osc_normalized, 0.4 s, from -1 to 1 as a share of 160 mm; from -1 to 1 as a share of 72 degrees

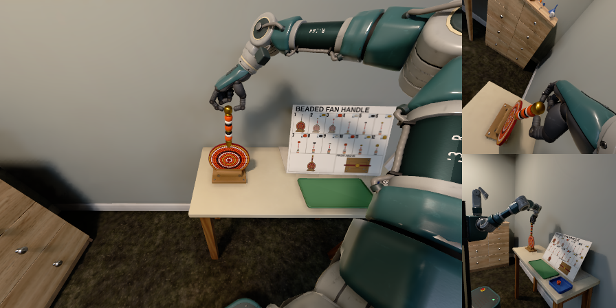R 561 -234 313, -3 -1 -100, 49 87 -2, 18, tips 17 24 106, 17 69 108, 7 45 62, -10 43 56, -22 42 51. Base. Head -25 42. Camera 129 -41 555, 67 -31 -67, -42 -91 0

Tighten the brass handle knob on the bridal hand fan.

[-0.003, 0.012, 0.003, 0.014, 0.001, 0.558, 0.62, 0.000, 0.000, 0.000, 0.000, 0.008, 0.000, 0.000, -0.008, 0.060, 0.001, -0.011, 0.033, 0.005, -0.014, 0.036, 0.000, 0.000, 0.000, 0.000, 0.000]
